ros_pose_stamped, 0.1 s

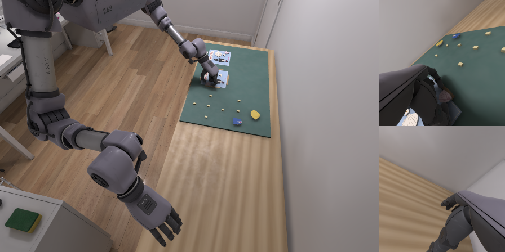R 486 -386 1040, 0 0 -100, 100 0 0, 96, tips 15 -12 123, 26 105 124, 5 106 125, -16 106 122, -40 102 103. L 233 394 833, 3 -6 -100, -100 -2 -2, 20, tips 15 -22 109, 23 -71 109, 5 -43 74, -11 -40 66, -27 -38 59. Base. Camera 627 -488 1654, -31 53 -79, 84 53 3
right_pose: {position: {x: 0.4864, y: -0.3859, z: 1.0395}, orientation: {x: -0.707, y: -0.707, z: 0.000, w: 0.000}}
right_gripper: {position: 0.0960}
right_thumb: {thumb_x: 0.0150, thumb_y: -0.0121, thumb_z: 0.1231}
right_index: {index_x: 0.0259, index_y: 0.1054, index_z: 0.1244}
right_middle: {middle_x: 0.0050, middle_y: 0.1063, middle_z: 0.1253}
right_ring: {ring_x: -0.0161, ring_y: 0.1062, ring_z: 0.1217}
right_little: {little_x: -0.0397, little_y: 0.1020, little_z: 0.1032}
left_pose: {position: {x: 0.2332, y: 0.3944, z: 0.8331}, orientation: {x: 0.715, y: -0.699, z: 0.030, w: 0.013}}
left_gripper: {position: 0.0205}
left_thumb: {thumb_x: 0.0154, thumb_y: -0.0217, thumb_z: 0.1087}
left_index: {index_x: 0.0231, index_y: -0.0710, index_z: 0.1095}
left_middle: {middle_x: 0.0050, middle_y: -0.0433, middle_z: 0.0740}
left_ring: {ring_x: -0.0113, ring_y: -0.0401, ring_z: 0.0656}
left_little: {little_x: -0.0271, little_y: -0.0377, little_z: 0.0592}
base: {forward: 0.0000, left: 0.0000, turn_left: 0.000}

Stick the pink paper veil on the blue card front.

right_pose: {position: {x: 0.4864, y: -0.3860, z: 1.0396}, orientation: {x: -0.707, y: -0.707, z: 0.000, w: 0.000}}
right_thumb: {thumb_x: 0.0150, thumb_y: -0.0120, thumb_z: 0.1231}
left_pose: {position: {x: 0.2331, y: 0.3945, z: 0.8327}, orientation: {x: 0.714, y: -0.699, z: 0.030, w: 0.013}}
left_gripper: {position: 0.0156}
left_thumb: {thumb_x: 0.0154, thumb_y: -0.0257, thumb_z: 0.1087}
left_index: {index_x: 0.0231, index_y: -0.0670, index_z: 0.1095}
left_middle: {middle_x: 0.0050, middle_y: -0.0433, middle_z: 0.0742}
left_ring: {ring_x: -0.0115, ring_y: -0.0401, ring_z: 0.0657}
left_little: {little_x: -0.0273, little_y: -0.0375, little_z: 0.0591}
base: {forward: -0.0002, left: -0.0001, turn_left: 0.000}
